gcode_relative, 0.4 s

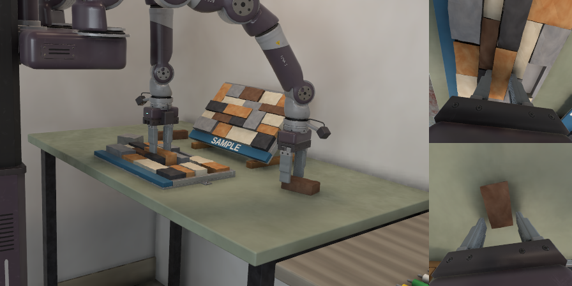R 537 -339 35, 0 0 -100, -93 -37 0, 65. L 316 4 51, 0 -1 -100, 99 12 0, 38. Base. Camera -369 -1373 413, 52 82 -22, 85 -53 5

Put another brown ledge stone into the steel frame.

T1 G91 G1 X0.5 Y-0.5 Z0.1 A0.0 B0.0 C0.0 S35.1
T2 G91 G1 X0.1 Y0.2 Z-0.3 A0.0 B0.0 C0.0 S27.3
